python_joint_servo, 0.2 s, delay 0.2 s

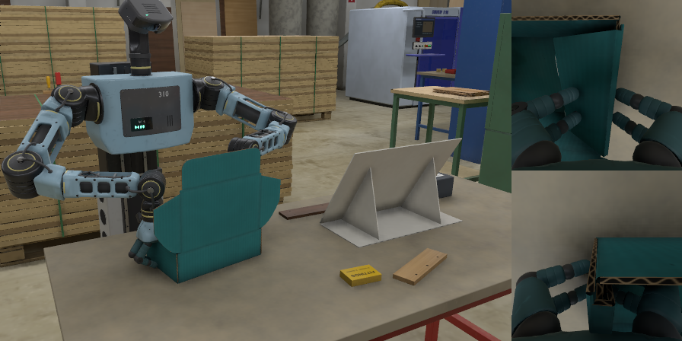R joints 51 43 -73 106 59 -87 -31, 419 -158 798, 1 -2 -100, -2 100 -2, 10, tips 19 -13 109, 19 13 109, -19 13 109, -19 -13 109. L joints 65 33 -79 99 72 -85 -25, 452 78 857, 1 -11 -99, -2 99 -11, 40, tips 19 28 112, 19 -29 113, -19 -28 113, -19 28 112. Torso joints 692. Base. Camera 1470 -635 1388, -76 58 -28, 61 80 0
right.servo_j([0.888, 0.754, -1.282, 1.853, 1.036, -1.526, -0.544])
right.gripper.move(0.010)
right.move_thumb(0.019, -0.013, 0.109)
right.move_index(0.019, 0.013, 0.109)
right.move_middle(-0.019, 0.013, 0.109)
right.move_ring(-0.019, -0.013, 0.109)
left.servo_j([1.138, 0.578, -1.377, 1.731, 1.250, -1.477, -0.436])
left.gripper.move(0.040)
left.move_thumb(0.019, 0.028, 0.112)
left.move_index(0.019, -0.029, 0.113)
left.move_middle(-0.019, -0.028, 0.113)
left.move_ring(-0.019, 0.028, 0.112)
torso.move(0.692)
base.move(0.000, 0.000, 0.000)

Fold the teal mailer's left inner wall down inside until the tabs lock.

right.servo_j([0.878, 0.739, -1.299, 1.820, 1.017, -1.517, -0.545])
right.gripper.move(0.006)
right.move_index(0.019, 0.009, 0.107)
right.move_middle(-0.019, 0.010, 0.106)
right.move_ring(-0.019, -0.014, 0.110)
left.servo_j([1.111, 0.524, -1.442, 1.649, 1.178, -1.484, -0.436])
left.gripper.move(0.039)
left.move_index(0.019, -0.032, 0.112)
left.move_middle(-0.019, -0.029, 0.112)
torso.move(0.691)
